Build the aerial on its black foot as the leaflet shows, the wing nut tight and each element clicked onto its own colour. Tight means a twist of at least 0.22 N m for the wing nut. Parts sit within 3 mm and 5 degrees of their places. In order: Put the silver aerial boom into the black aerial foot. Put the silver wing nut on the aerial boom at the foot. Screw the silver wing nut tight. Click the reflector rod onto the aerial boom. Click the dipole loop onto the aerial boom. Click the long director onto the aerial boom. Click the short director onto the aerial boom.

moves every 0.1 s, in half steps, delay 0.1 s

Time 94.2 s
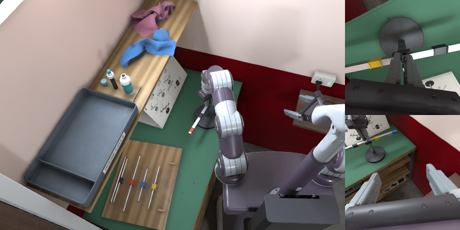C559 R609791425452558566577491564094e627699352 L517836461500600497417498444013e523728416

L499500501500500500500
hold
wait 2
L500498500500500500500
hold
hold
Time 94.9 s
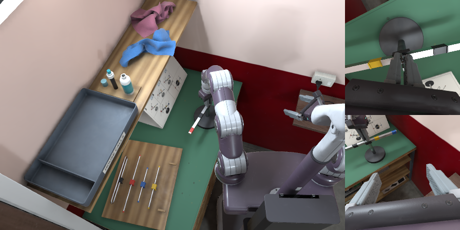C559 R609791425452558566577491564094e627699352 L517836461499600496417497444013e523728416

hold
L501498499500500500500
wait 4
L500498497500500500528
hold
hold
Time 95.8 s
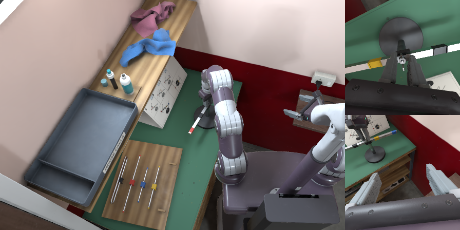C559 R609791425452558566577491564094e627699352 L517836461499600496418497443038e523728416

hold
L497490500507496502500
L490474501515484505500
L483462500520466500500
L476462501521446488500
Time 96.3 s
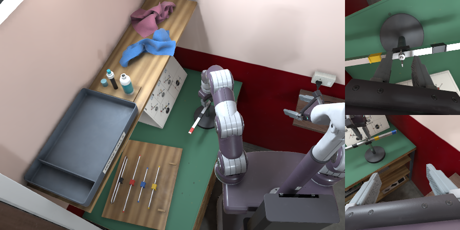C559 R609791425452558566577491564094e627699352 L515833462498600503422500437041e523725414

L469470502519432476500
L463476502515422469500
L465482504510422468500
L469486502508432470500
L475490500505446476500
